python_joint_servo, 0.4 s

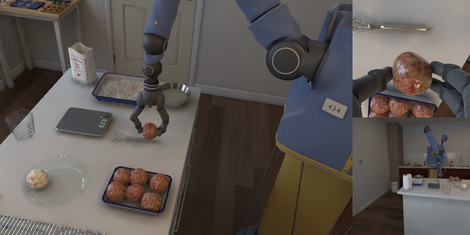R joints 10 132 -68 135 -15 5 -17, 280 -655 1020, 17 10 -98, -55 84 -1, 55, tips 0 -39 177, 15 38 178, -15 39 178. Torso joints 805. Base. Camera 1088 -60 1890, -67 -40 -62, -55 83 6
arm.servo_j([0.172, 2.300, -1.185, 2.349, -0.259, 0.081, -0.303])
arm.gripper.move(0.055)
arm.move_thumb(0.000, -0.039, 0.177)
arm.move_index(0.015, 0.038, 0.178)
arm.move_middle(-0.015, 0.039, 0.178)
torso.move(0.805)
base.move(0.000, 0.000, 0.000)

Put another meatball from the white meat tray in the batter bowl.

arm.servo_j([0.072, 2.363, -1.247, 2.351, -0.334, 0.025, -0.472])
arm.gripper.move(0.040)
arm.move_thumb(0.000, -0.033, 0.176)
arm.move_index(0.015, 0.036, 0.178)
arm.move_middle(-0.015, 0.035, 0.178)
